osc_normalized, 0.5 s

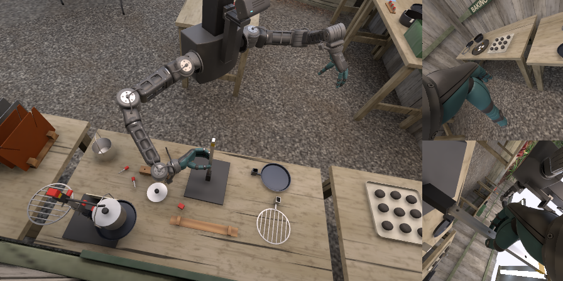R 498 -436 196, 78 63 -1, -63 78 -5, 23, tips 16 28 124, 21 65 125, 4 65 124, -13 65 121. L 556 324 328, 0 0 -100, -100 0 0, 96, tips 15 12 123, 21 -106 124, 4 -106 125, -13 -107 122. Base. Camera 800 -751 1063, -38 39 -84, 64 77 7

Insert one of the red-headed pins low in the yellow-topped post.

[0.000, 0.000, 0.000, 0.000, 0.000, 0.000, 0.12, 0.000, -0.033, 0.000, -0.001, 0.038, 0.000, 0.000, 0.040, 0.007, 0.000, 0.044, 0.000, 0.000, 0.000, 0.000, 0.000, 0.000, 0.000, -1.00, 0.000, 0.000, 0.000, 0.000, 0.000, 0.000, 0.000, 0.000, 0.000, 0.000, 0.000, 0.000, 0.000, 0.000, 0.000]
